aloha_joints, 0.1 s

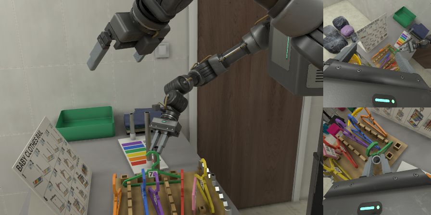R joints 54 17 -76 87 -37 -25 -115, 565 55 985, 34 63 -70, 88 -47 0, 21. L joints 94 69 -58 88 -77 16 -103, 591 451 1379, 59 -49 -64, -64 -77 0, 110. Torso joints 916. Base. Camera 441 1081 1472, 9 -95 -30, -100 -9 -3
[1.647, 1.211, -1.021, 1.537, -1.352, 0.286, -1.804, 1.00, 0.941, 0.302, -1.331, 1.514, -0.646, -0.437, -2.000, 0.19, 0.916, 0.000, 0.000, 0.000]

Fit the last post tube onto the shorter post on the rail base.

[1.647, 1.211, -1.020, 1.539, -1.352, 0.286, -1.803, 1.00, 0.970, 0.309, -1.314, 1.557, -0.695, -0.453, -1.947, 0.00, 0.916, 0.000, 0.000, 0.000]
